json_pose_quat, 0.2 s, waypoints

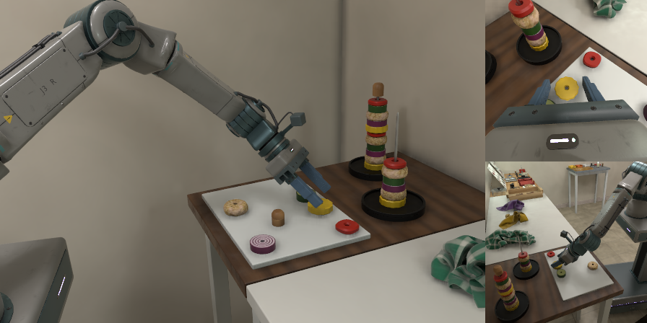R 657 345 51, 62 -36 -70, -50 -87 0, 64. Camera 395 -552 494, 11 93 -36, 99 -14 -6
{"arm": {"position": [0.657, 0.345, 0.051], "rotation": [0.101, 0.892, -0.237, 0.372], "gripper": 0.064}}

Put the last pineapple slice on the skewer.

{"arm": {"position": [0.657, 0.344, 0.035], "rotation": [0.100, 0.892, -0.237, 0.372], "gripper": 0.062}}
